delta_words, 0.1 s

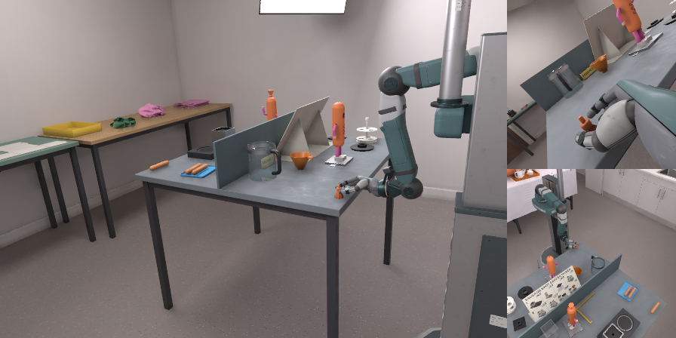R 286 502 1244, -98 21 -6, -6 0 100, 17, tips 15 24 124, 15 69 125, 6 43 75. Base. Camera 536, -2 31 95, 100 7 0

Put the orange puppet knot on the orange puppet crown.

R right 0 tipaway 0 close 1t500502500i500498500m500500500 B500500500
